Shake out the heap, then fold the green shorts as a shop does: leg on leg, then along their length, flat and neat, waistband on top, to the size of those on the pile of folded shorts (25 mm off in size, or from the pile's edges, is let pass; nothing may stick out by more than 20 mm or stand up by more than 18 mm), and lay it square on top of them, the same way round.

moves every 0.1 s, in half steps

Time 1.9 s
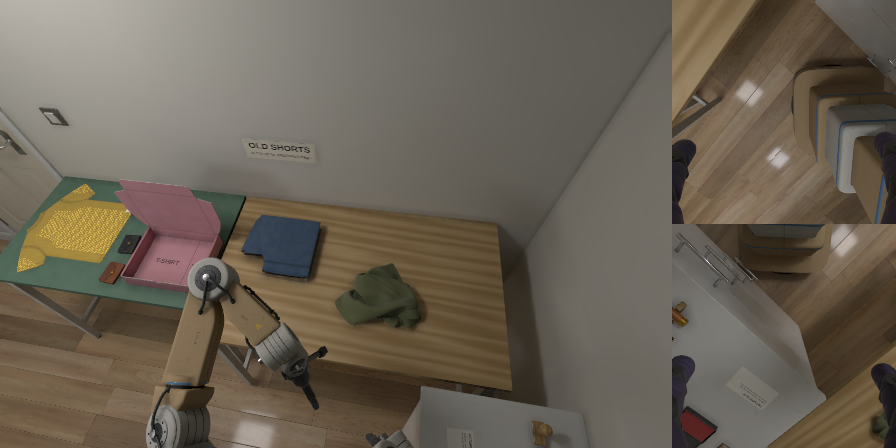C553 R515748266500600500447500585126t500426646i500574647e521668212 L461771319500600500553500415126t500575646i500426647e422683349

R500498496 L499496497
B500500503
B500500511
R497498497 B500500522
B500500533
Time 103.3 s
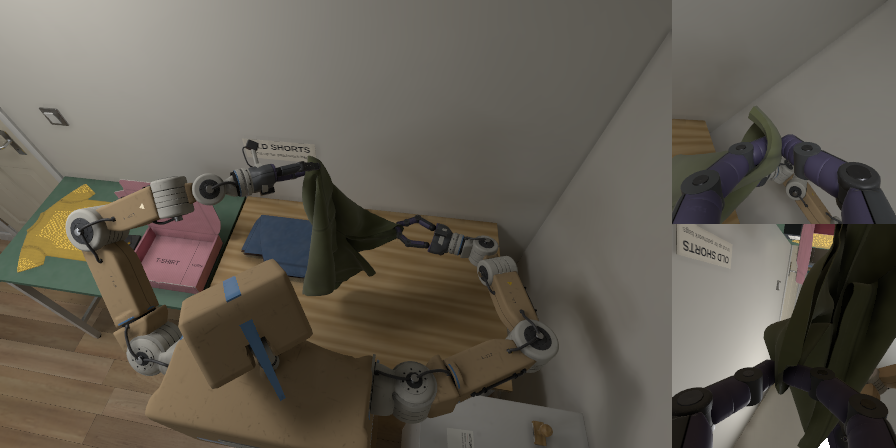C553 R533726412409505542459513410000t500490644i500505642e594714320 L478655407590517541537420453000t500504646i500489647e362659371

R455550508504504500500e490522517 L514490498500490500500
R455548508504506502500e489522519 L512492497500490500500
R453550507505506502500 L508492497501492498500
R453550507505506502500 L503492497501494498500
R453548507504504502500 L502494496
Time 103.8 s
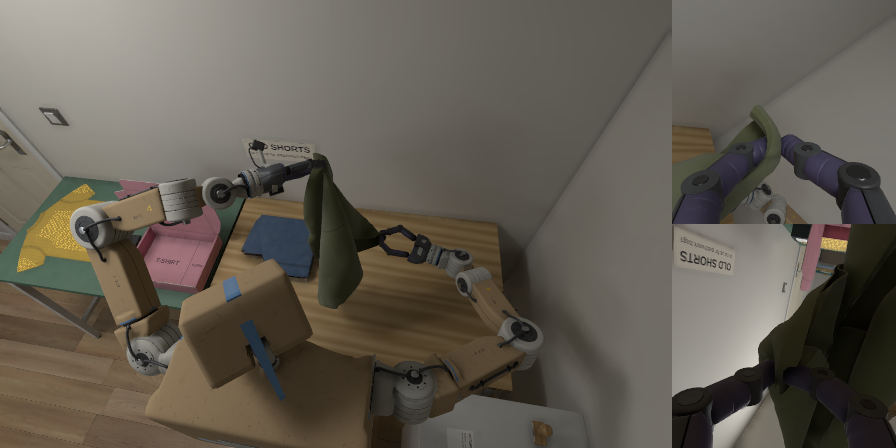C553 R521740415411501546455516412000t500490644i500505642e591721324 L482654407586517547540419456000t500504646i500489647e367655369

R455546508504504502500i500469479 L502496496500498500500
R472526505t500516491i500479488 L499496497
R487508499t500497499i500503500
Rt500484502i500520504
Rt500482502i500524504
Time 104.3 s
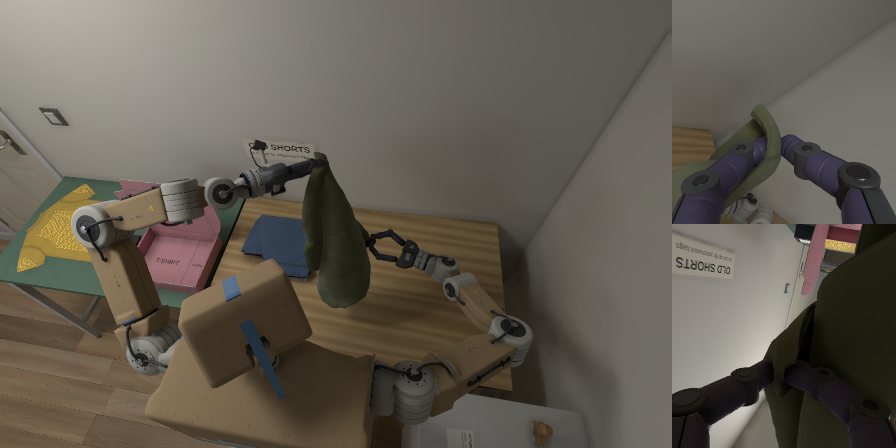C553 R515747416412500547453517413008t500485644i500509643e588726327 L482654407586517548540419457000t500504646i500489647e368655369

Rt500484503i500522504
Rt500494501i500510501
Rt500499500i500502500
Rt500496500i500504500
hold
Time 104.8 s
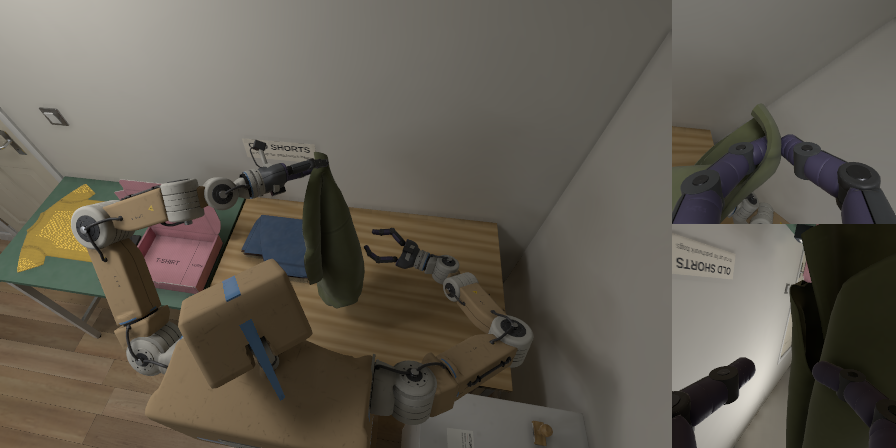C553 R515747416412500547453517413043t500470646i500529646e588726327 L482654407586517548540419457000t500504646i500489647e368655369

hold
hold
hold
hold
R500496496
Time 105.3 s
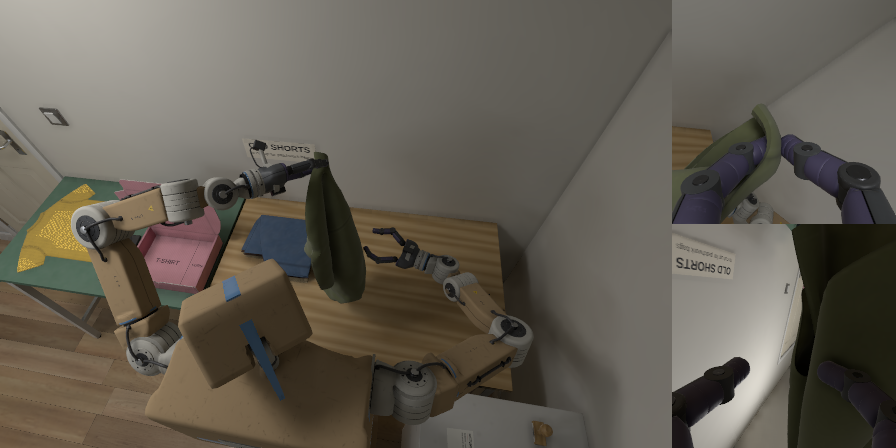C553 R515747416412500547453517413049t500466646i500533646e588726327 L482654407586517548540419457000t500504646i500489647e368655369

R516496483496502498500
R535496472493504497500
R544496465493506497500
R545496464493504497500
R544496465491504496500
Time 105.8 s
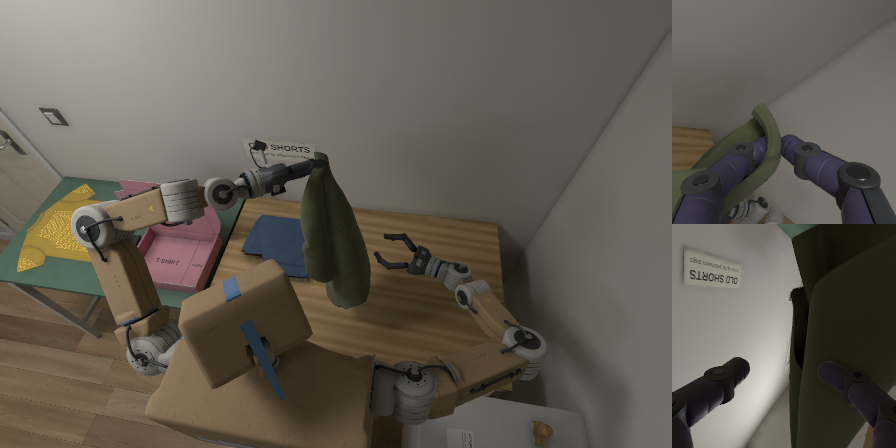C553 R524747410414504551450513414049t500466646i500533646e593722318 L482654407586517548540419457000t500504646i500489647e368655369

R544496467491504496500
R542496466493504497500
R540496466493504497500
R525496454489506495500
R509496447487508494500
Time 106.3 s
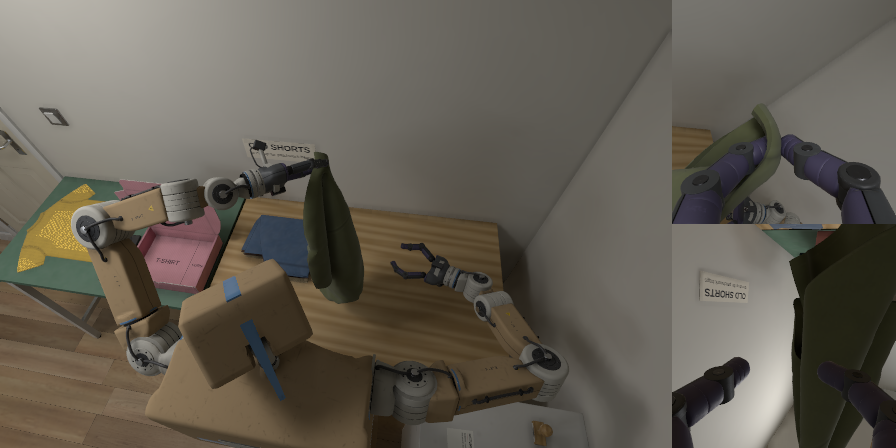C553 R535747401417512554446508416049t500466646i500533646e597716305 L482654407586517548540419457000t500504646i500489647e368655369

R502496442487510494500
R501496441487510494500
R502494442487510494500
R503496446486508496500
R500496467492504498500
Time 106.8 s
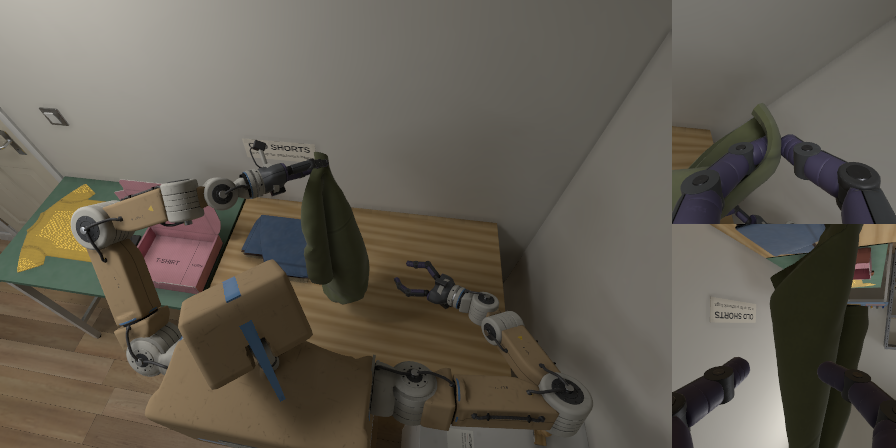C553 R537746386424523560438501421049t500466646i500533646e598709288 L482654407586517548540419457000t500504646i500489647e368655369

R497498488
hold
hold
R497496497501500498500
R497496497
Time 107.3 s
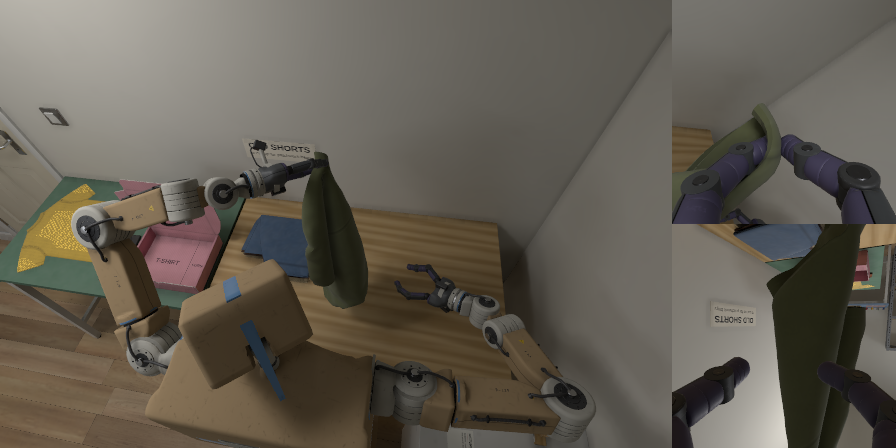C553 R537747384424524560438500422049t500466646i500533646e598708287 L482654407586517548540419457000t500504646i500489647e368655369

hold
L495496496
hold
hold
hold
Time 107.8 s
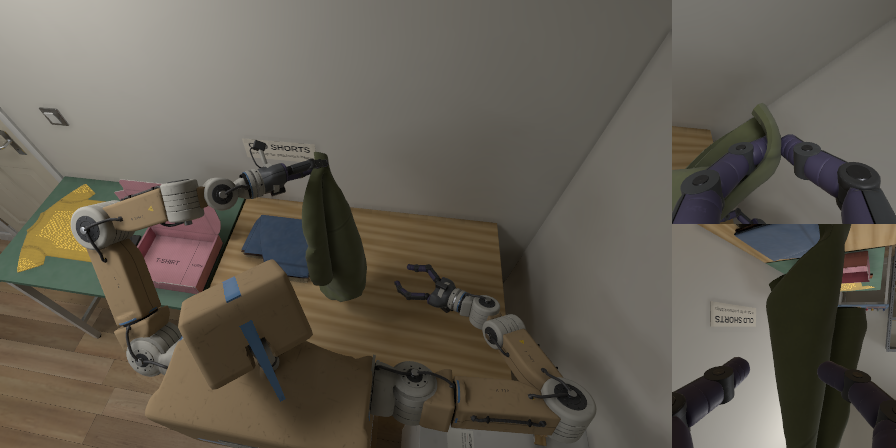C553 R537747384424524560438500422049t500466646i500533646e598708287 L482654407586517548540419457000t500504646i500489647e368655369

hold
hold
hold
hold
hold
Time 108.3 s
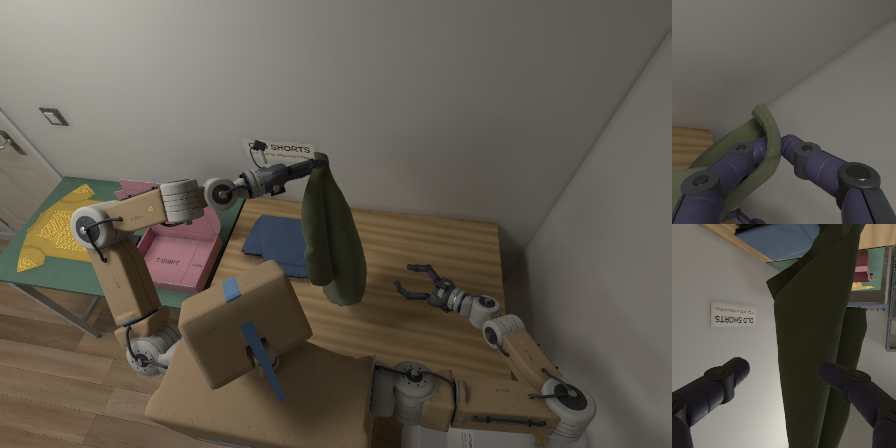C553 R537747384424524560438500422049t500466646i500533646e598708287 L482654407586517548540419457000t500504646i500489647e368655369

hold
hold
hold
hold
hold
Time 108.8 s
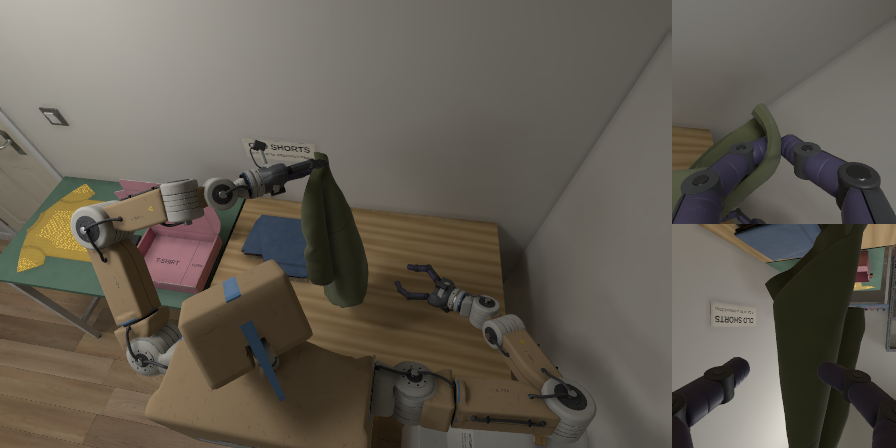C553 R537747384424524560438500422049t500466646i500533646e598708287 L482654407586517548540419457000t500504646i500489647e368655369

hold
hold
hold
hold
hold
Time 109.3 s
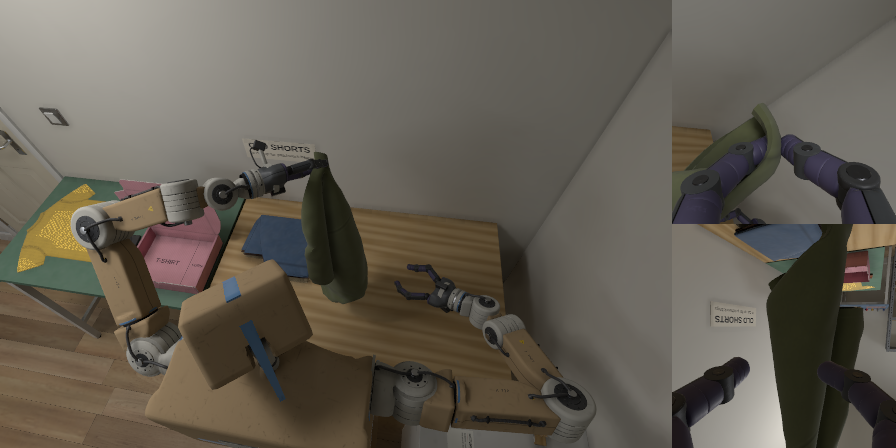C553 R537747384424524560438500422049t500466646i500533646e598708287 L482654407586517548540419457000t500504646i500489647e368655369

hold
hold
hold
hold
hold
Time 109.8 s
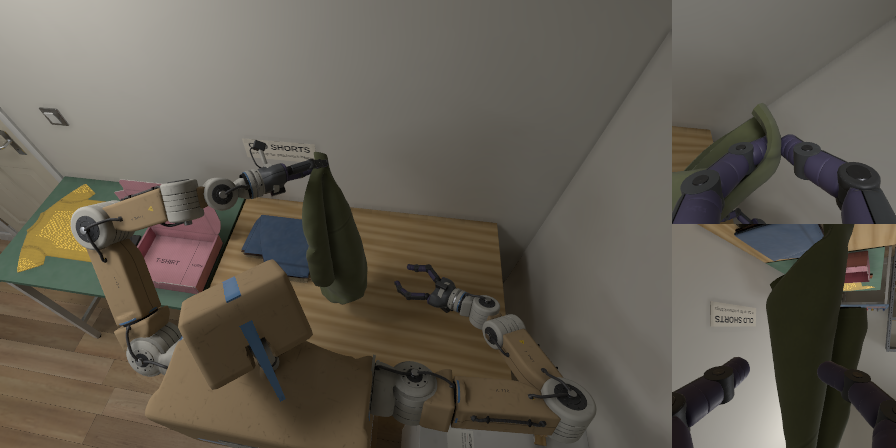C553 R537747384424524560438500422049t500466646i500533646e598708287 L482654407586517548540419457000t500504646i500489647e368655369

hold
hold
hold
hold
hold
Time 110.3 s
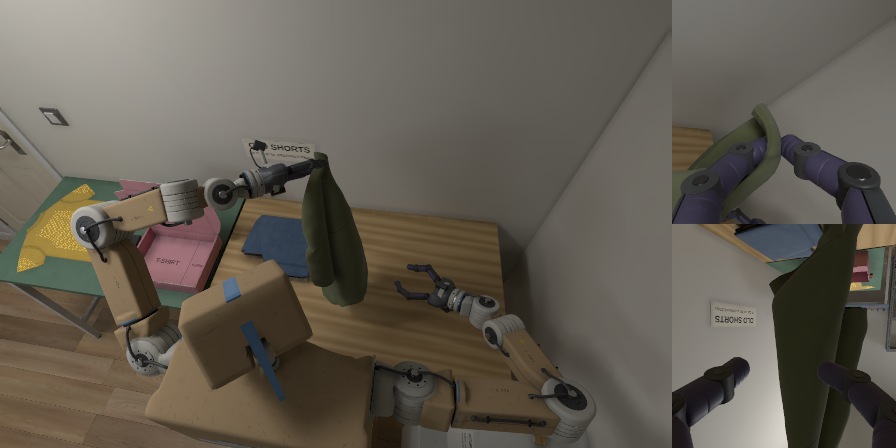C553 R537747384424524560438500422049t500466646i500533646e598708287 L482654407586517548540419457000t500504646i500489647e368655369

hold
hold
hold
hold
hold
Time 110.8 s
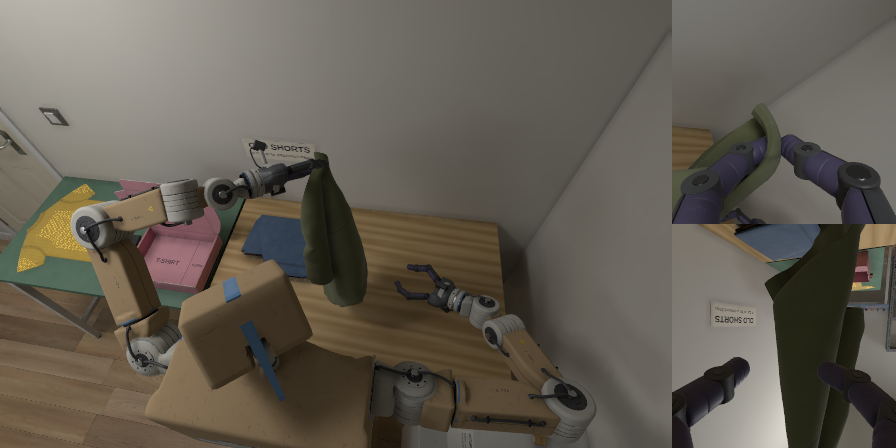C553 R537747384424524560438500422049t500466646i500533646e598708287 L482654407586517548540419457000t500504646i500489647e368655369

hold
hold
hold
hold
hold
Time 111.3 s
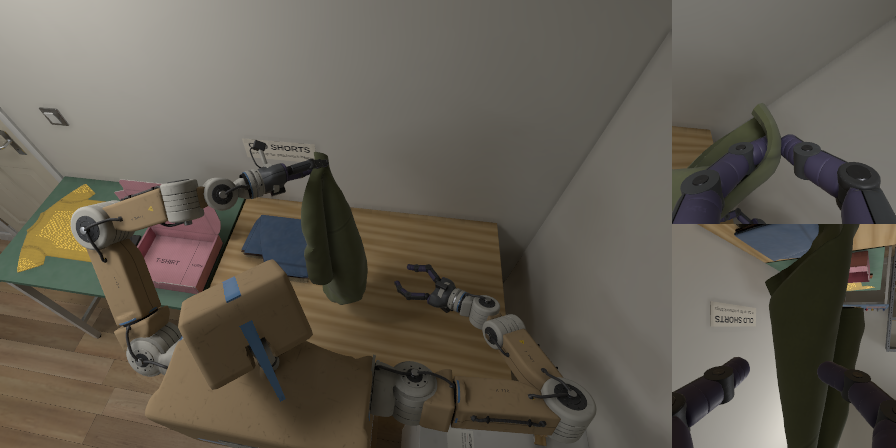C553 R537747384424524560438500422049t500466646i500533646e598708287 L482654407586517548540419457000t500504646i500489647e368655369

hold
hold
hold
hold
hold
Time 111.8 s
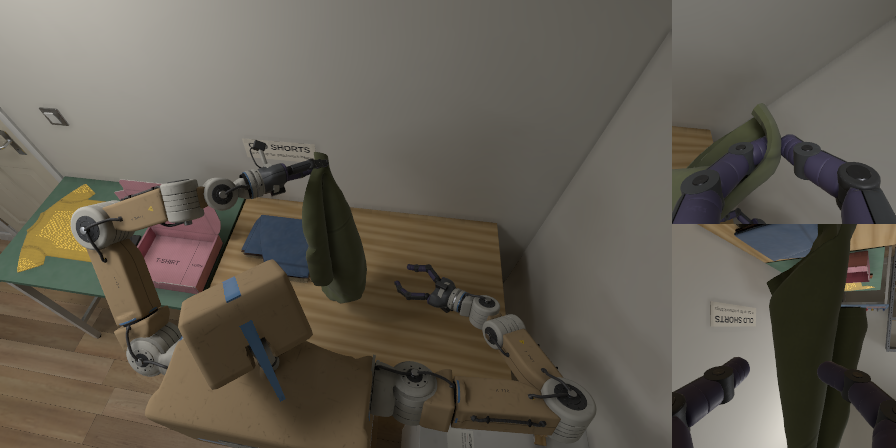C553 R537747384424524560438500422049t500466646i500533646e598708287 L482654407586517548540419457000t500504646i500489647e368655369

hold
hold
hold
hold
hold
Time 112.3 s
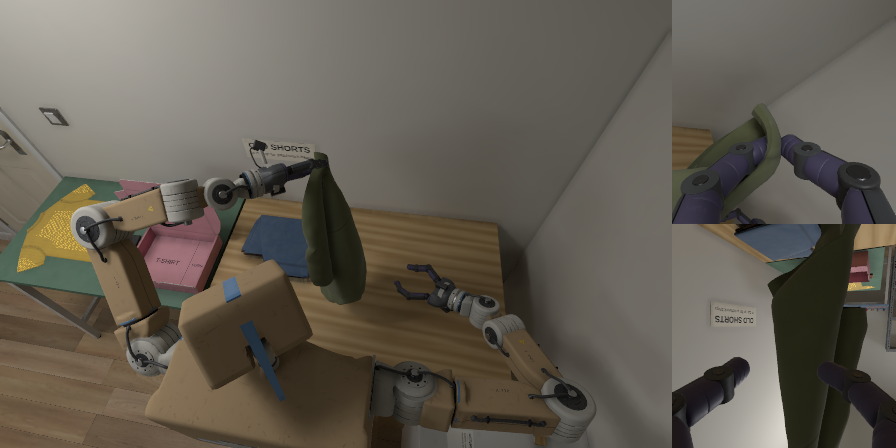C553 R537747384424524560438500422049t500466646i500533646e598708287 L482654407586517548540419457000t500504646i500489647e368655369

hold
hold
hold
hold
hold
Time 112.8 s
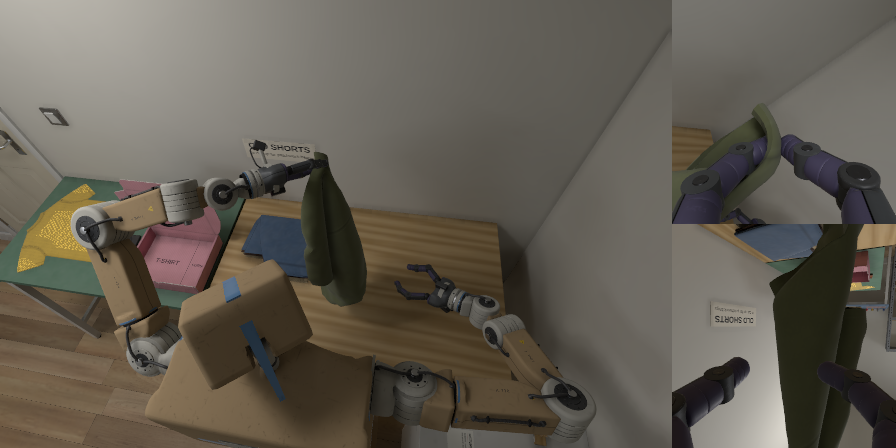C553 R537747384424524560438500422049t500466646i500533646e598708287 L482654407586517548540419457000t500504646i500489647e368655369

hold
hold
hold
hold
R493504501504496506500t500501500i500499500 L495496496
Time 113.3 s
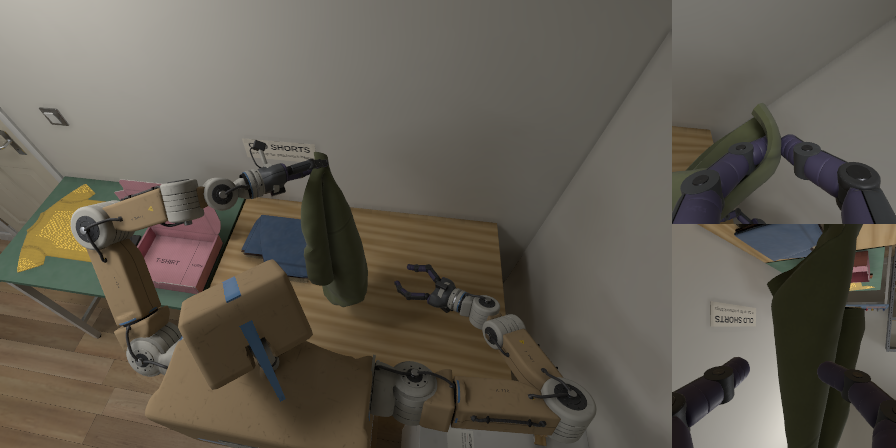C553 R537747384424524560438500422049t500466646i500533646e598708287 L482654407586517548540419457000t500504646i500489647e368655369

R492510503506492511500t500507499i500491499 L495494496502502501500
R491514505507492514500t500501500i500499500 L495494496504504500500
R489514504509492513500t500509498i500488497 L495492496504506500500
R488514503509492513500t500499500i500502500 L494492493506510501500
R488514501509492513500t500498500i500503501 L493490492506512501500
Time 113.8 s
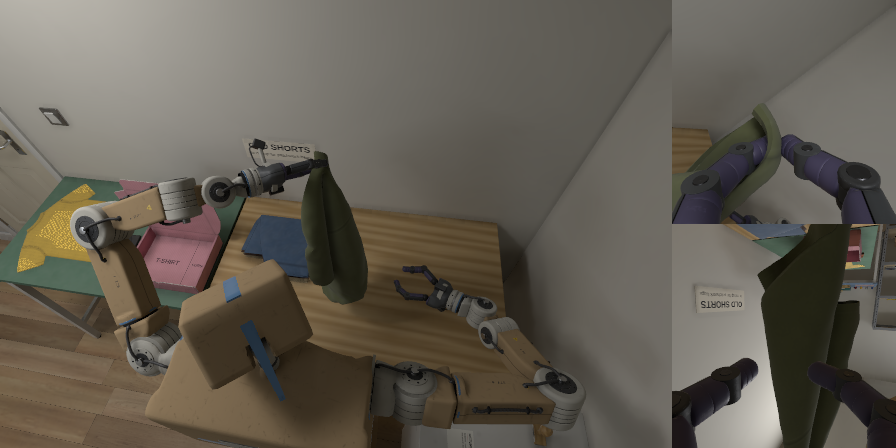C553 R535750386418511556444499417035t500473645i500524645e598713294 L482653406588516545539421452000t500504646i500489647e367656370

R489512504509492515500 L493490490508514502500
R489512504509490515500 L495488491509514500500
R488512503509490513500 L494488489511516501500
R488512503509492513500 L494486489513518501500e489510504
R488510503509494515500e490532537 L492484488513520501500
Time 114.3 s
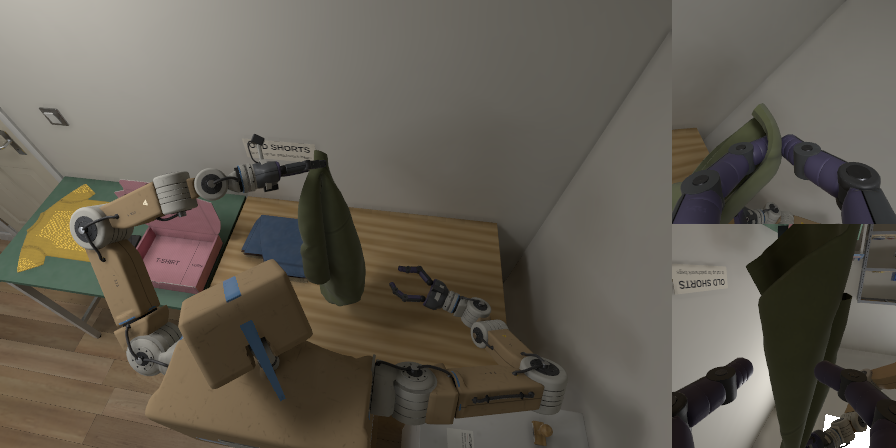C553 R532754387413495548452499413044t500469646i500530647e596722302 L482651404593514533532426440000t500504646i500489647e364659371

R488508503507494514500 L492484488513522501500
R488508503508492512500 L492486488514522502500
R488508503508492512500i500499500 L494486489514524502500
R488506503509494515500t500506499i500490498 L495484487514524502500
R486506502507494514500t500502500i500498500 L493482486515524500500
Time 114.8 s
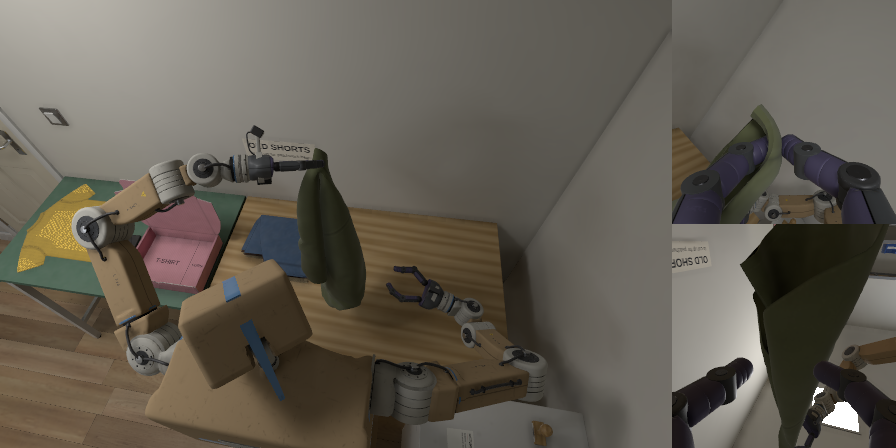C553 R530756388411481542458500409041t500470646i500528646e592731310 L481647401598513515520435426000t500504646i500489647e363662373

R484504501507494514500t500508499i500488497 L493482486515524500500
R484502501507494514500t500499501i500503501 L493484486514524502500
R485502504507494514500 L493484486516524503500
R485500504505496513500 L495484487514524502500
R484498501505496513500 L494484489514522502500
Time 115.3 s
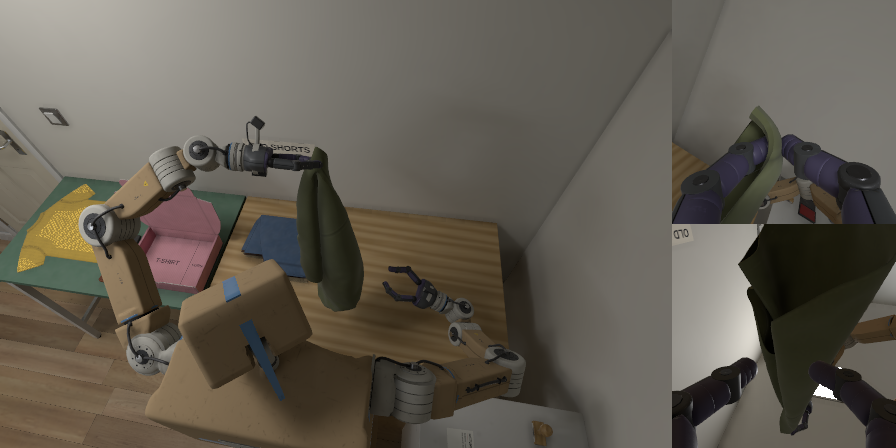C553 R527758390412468535463500407038t500472646i500527647e586743315 L480643397599514495503447415000t500504647i500489647e366663375

R484498501505496513500 L494486489514522502500
R484498501504496515500 L494486489513520501500
R484498501504496515500 L496486489511520501500
R484498501505496513500 L496486489511518501500
R484496501505496513500 L496488489511516501500
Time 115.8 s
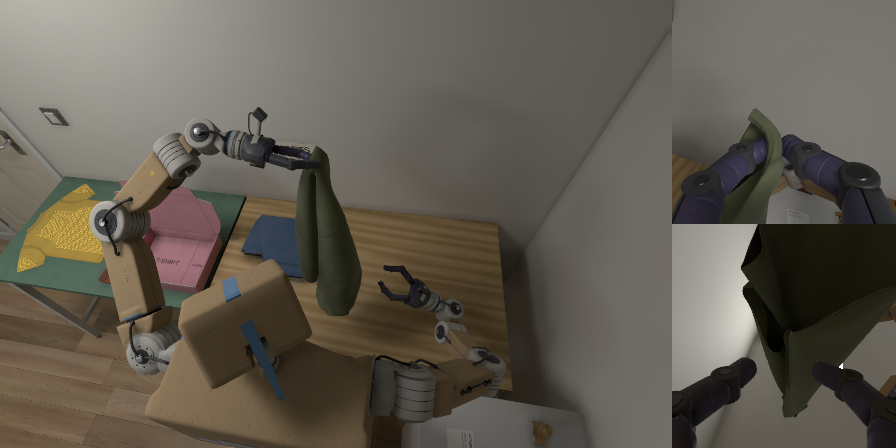C553 R523758390416455530467499406039t500472646i500528647e577753317 L480641394596518478488457411000t500504647i500489647e372662376

R484496501505496513500 L496488489509514500500
R482496501505496513500 L496490489508512502500
R482494501505494513500 L495492491506510501500
R484494501505494513500 L496492494504508500500
R483494503505496513500 L495494496
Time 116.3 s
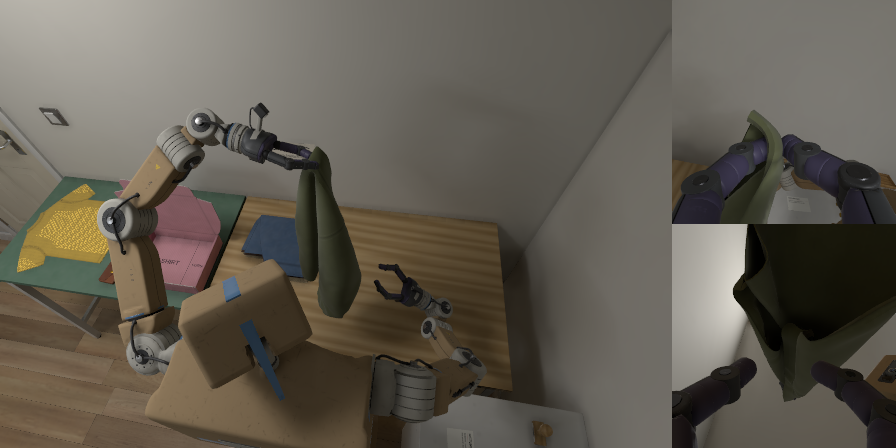C553 R520757391421444524472500404039t500472646i500528647e567762320 L479639393593520470479463410000t500504647i500489647e376661376

R484494501503496512500 L497496497503502499500
R489494499503498508500 L498496495
hold
hold
hold
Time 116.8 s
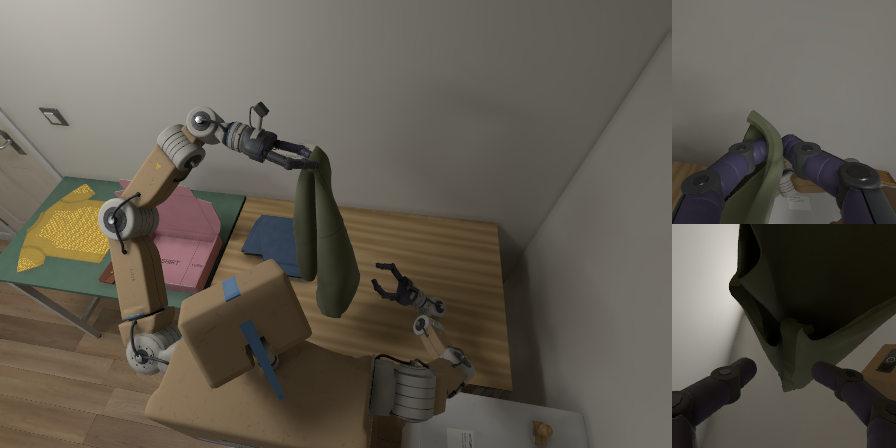C553 R518757392424439521473500404039t500472646i500528647e562764321 L479639393593520469478464410000t500504647i500489647e377660376

hold
hold
L496498498
hold
L499498497
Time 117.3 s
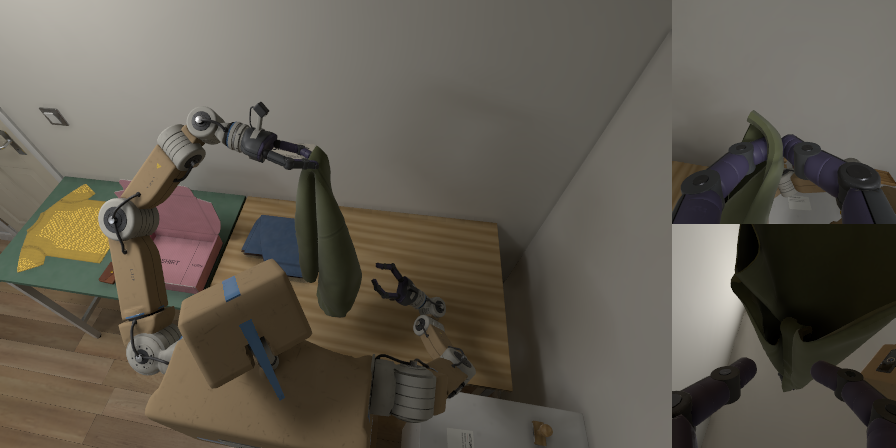C553 R518757392424439521473500404039t500472646i500528647e562764321 L479639393593520469478464410000t500504647i500489647e377661376

hold
hold
hold
hold
hold
hold
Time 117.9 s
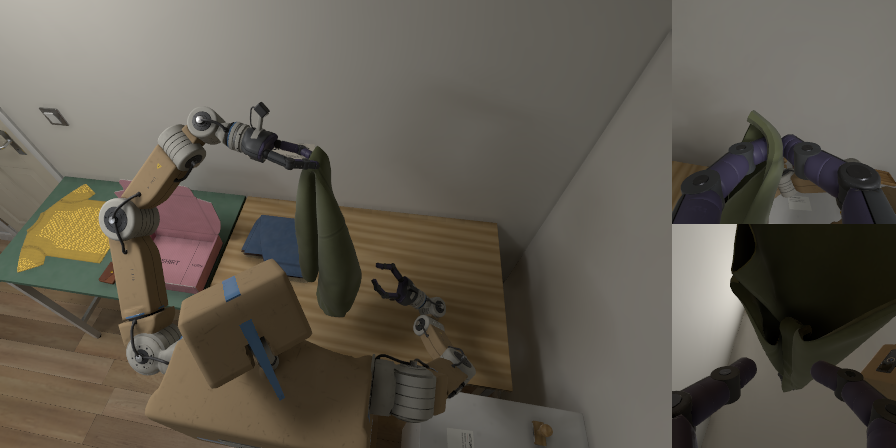C553 R518756392424439521473500404039t500472646i500528647e562764321 L479639393593520469478464410000t500504647i500489647e377661377

hold
hold
hold
hold
hold
hold
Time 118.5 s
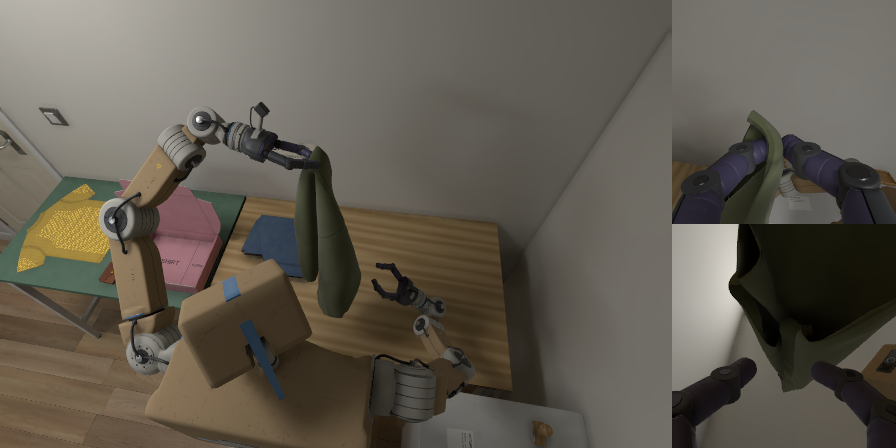C553 R518756392424439521473500404039t500472646i500528647e562764321 L479639393593520469478464410000t500504647i500489647e377661377

R498494499512508499500t500502499i500497499
R497492501521516497500t500508498i500489497
R497490501527520495500t500504499i500494499
R497490501528520495500t500509498i500487496
R497488501528520495500t500497501i500505501
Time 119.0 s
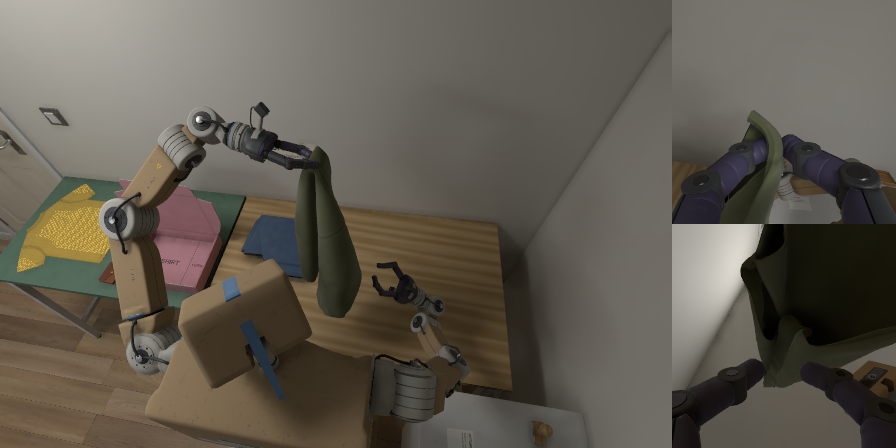C553 R518755393425437520459521411021t500479644i500517644e560765323 L479639393593520469478464410000t500504647i500489647e377661377

R495488502528522495500i500506502
R495488502528522495500
R495488502528520495500i500504501
R495488502527520495500e477502520
R493486501527520495500
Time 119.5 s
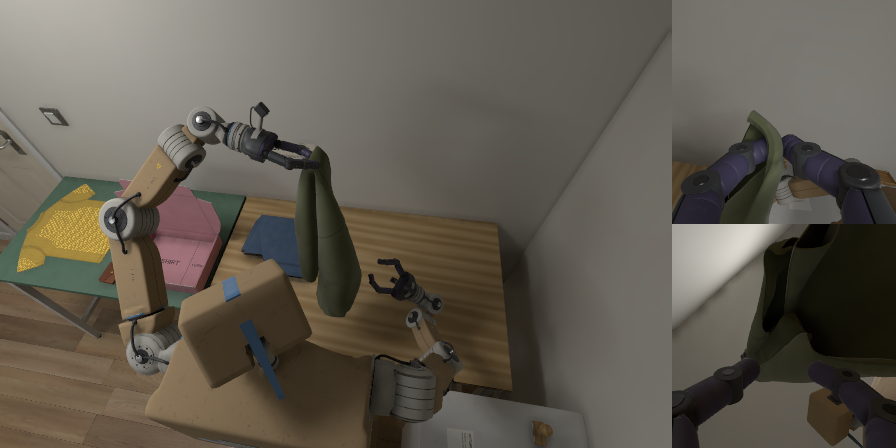C553 R517753394426436518445544429034t500474646i500525646e555766326 L479639393593520469478464410000t500504647i500489647e377661377

R491486500527520495500
R491484500526518496500
R491484500526520496500
R488484501526520496500
R487482500524518496500
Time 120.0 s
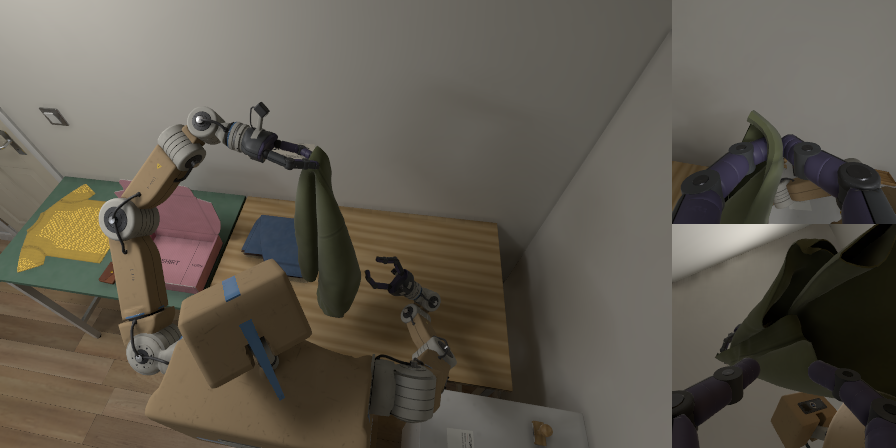C553 R515749395426435516436562456035t500474646i500525646e552766330 L479639393593520469478464410000t500504647i500489647e377661377

R484480501523516497500i500499500
R482480501521516497500t500505499i500492498
R482480501521516498500t500500501i500499500e498494510
R480478500519516498500t500507499i500490498e506492507
R478478501518516499500t500499501i500503501e507490510
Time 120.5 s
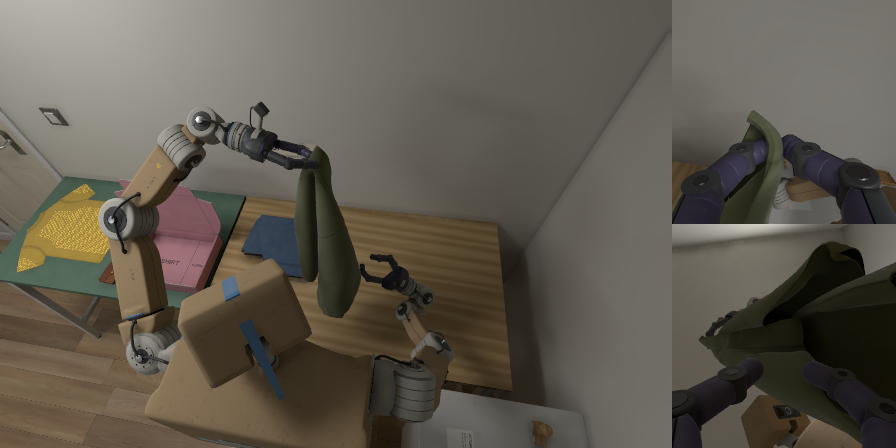C553 R510745396427434515432570476024t500478646i500519645e551764332 L479639393593520469478464410000t500504647i500489647e377660377

R476476500518514499500t500499500i500503501e506490511
R476476500518514499500e506490511
R476476500516516499500e509486515
R473476501515514500500e509484515
R471474500515514500500e510484516
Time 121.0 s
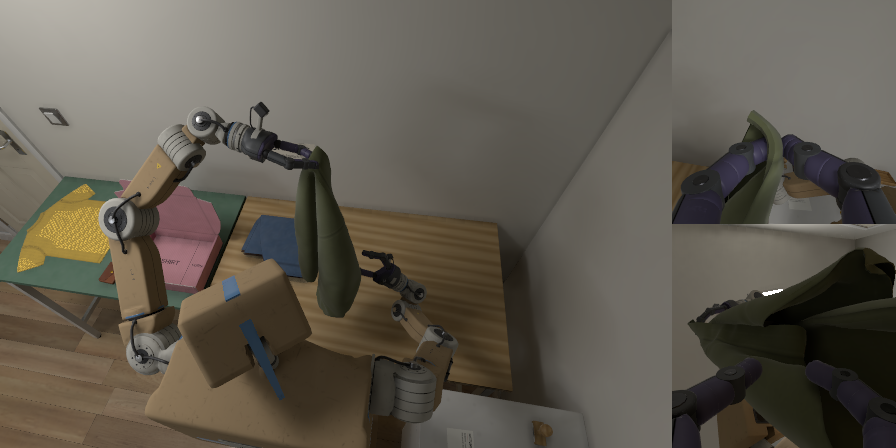C553 R504739397429431514430572496031t500476646i500524647e554761335 L479639393593520469478464410000t500504647i500489647e377661377

R471472500516514499500e510482516
R473474501516516499500e510482516
R474476499516514499500e508486512
R483484499
R493492497503502499500
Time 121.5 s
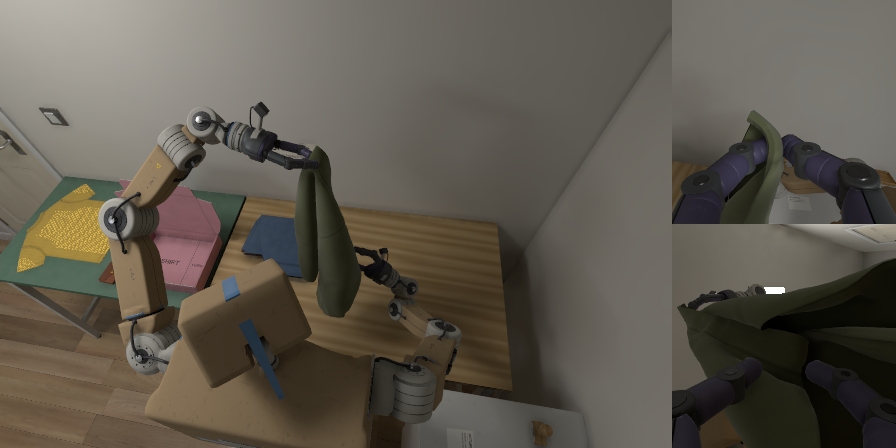C553 R498734398429430513432572512031t500476646i500524647e557757338 L479639393593520469478464410000t500504647i500489647e377660377

hold
hold
hold
R488490497t500494500i500506500
R477484498
R472482498
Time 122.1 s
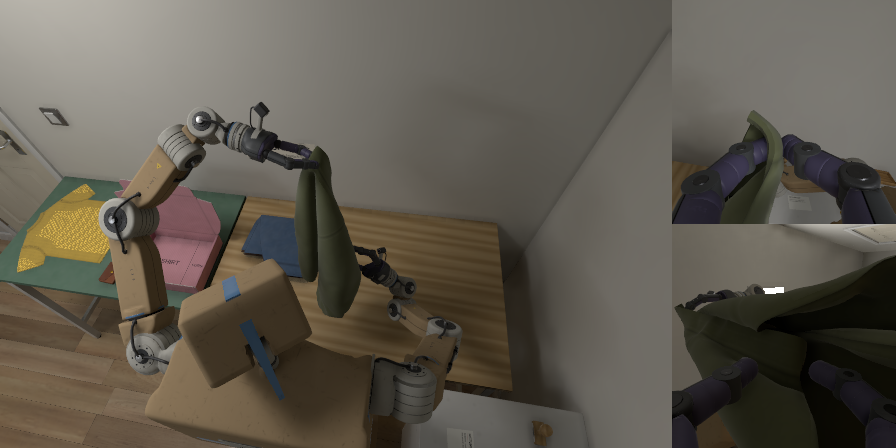C553 R496733398429430513431572512040t500471646i500528647e558755340 L479639393593520469478464410000t500504647i500489647e377660377

R472484498e501492507
R474484499e502494505
R474484499e499494506
R474484499e498492508
R472484498e498492508
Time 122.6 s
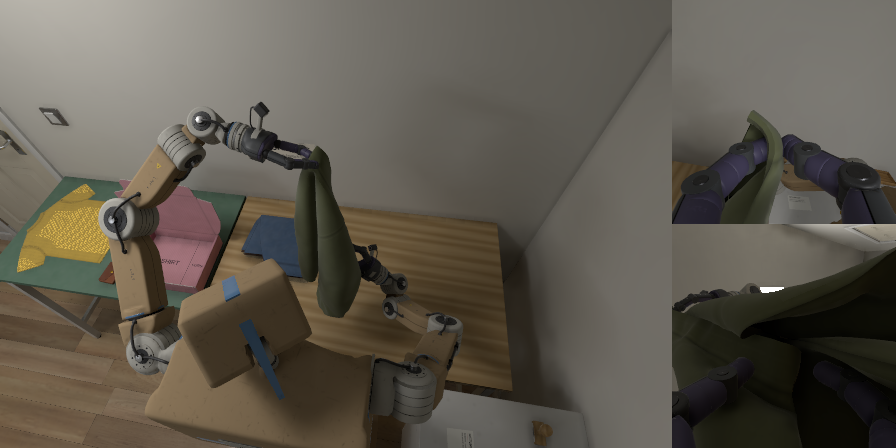C553 R489730399429430513431572512043t500470646i500530647e558753341 L479639393593520469478464410000t500504647i500489647e377660377

R472484498501502498500
R477484498
R484482497
R493480497
R497482497
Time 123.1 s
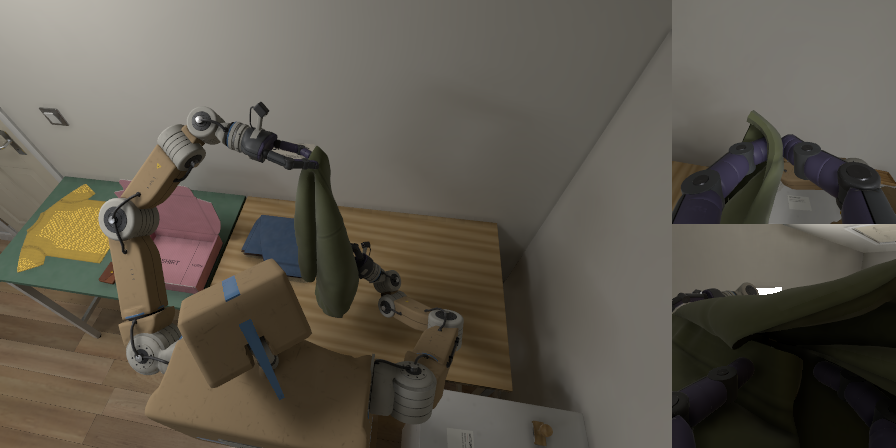C553 R484726399429431514432572513043t500470646i500530647e559750344 L479639393593520469478464410000t500504647i500489647e377661376

R497480497
R497482497
R497482497
hold
hold
